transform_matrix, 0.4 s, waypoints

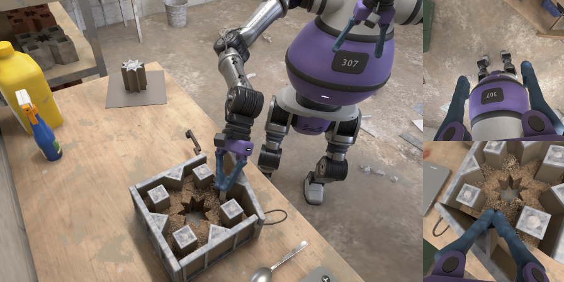R 766 -359 977, 66 -9 -74, -49 -80 -34, 0. L 371 -63 1172, 0 0 -100, 0 -100 0, 100. Camera 1174 -328 1570, -67 -11 -73, -20 98 4
right matrix: 0.567 -0.488 0.664 0.766 -0.588 -0.804 -0.089 -0.359 0.577 -0.340 -0.743 0.977; gripper: 0.000
left matrix: 1.000 0.001 0.000 0.371 0.001 -1.000 -0.001 -0.063 0.000 0.001 -1.000 1.172; gripper: 0.100

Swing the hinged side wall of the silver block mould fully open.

right matrix: 0.570 -0.488 0.661 0.730 -0.588 -0.804 -0.086 -0.324 0.574 -0.340 -0.745 0.977
left matrix: 1.000 0.001 0.000 0.371 0.001 -1.000 0.000 -0.063 0.000 0.000 -1.000 1.172
